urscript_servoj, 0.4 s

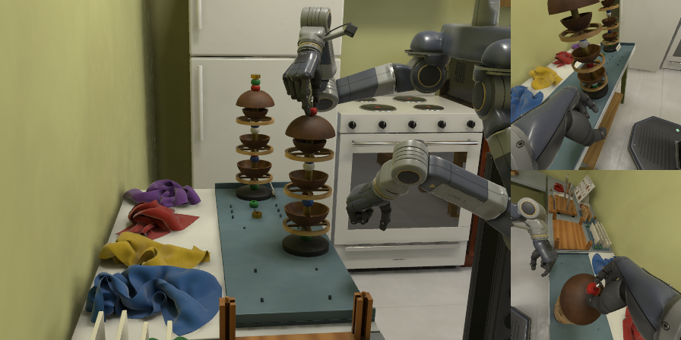R joints 9 81 -44 86 73 -95 17, 470 53 370, -14 11 -98, 61 79 0, 11, tips 15 29 124, 15 66 125, 6 45 63, -10 42 56, -22 42 51. L joints 85 37 -71 108 81 -97 -23, 354 217 140, -29 -31 -91, -72 70 0, 19, tips 15 -23 125, 16 -71 125, 6 -43 74, -10 -40 66, -22 -39 60. Torso joints 623. Base. Camera 747 1347 601, -11 -95 -28, -99 11 1
servoj([0.1617, 1.4092, -0.7762, 1.4973, 1.2701, -1.6668, 0.2895]) # right
rq_move(226) # right
set_thumb([0.015, 0.029, 0.124]) # right
set_index([0.015, 0.066, 0.125]) # right
set_middle([0.006, 0.045, 0.063]) # right
set_ring([-0.010, 0.042, 0.056]) # right
set_little([-0.022, 0.042, 0.051]) # right
servoj([1.4866, 0.6450, -1.2461, 1.8825, 1.4088, -1.6898, -0.3943]) # left
rq_move(203) # left
set_thumb([0.015, -0.023, 0.125]) # left
set_index([0.016, -0.071, 0.125]) # left
set_middle([0.006, -0.043, 0.074]) # left
set_ring([-0.010, -0.040, 0.066]) # left
set_little([-0.022, -0.039, 0.060]) # left
set_torso([0.623])
set_base([0.000, 0.000, 0.0000])

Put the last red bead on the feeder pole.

servoj([0.1624, 1.4064, -0.7770, 1.4987, 1.2683, -1.6654, 0.2888]) # right
rq_move(208) # right
set_thumb([0.015, 0.024, 0.124]) # right
set_index([0.015, 0.071, 0.125]) # right
set_little([-0.021, 0.041, 0.051]) # right
rq_move(204) # left
set_index([0.015, -0.071, 0.125]) # left
set_little([-0.021, -0.039, 0.060]) # left
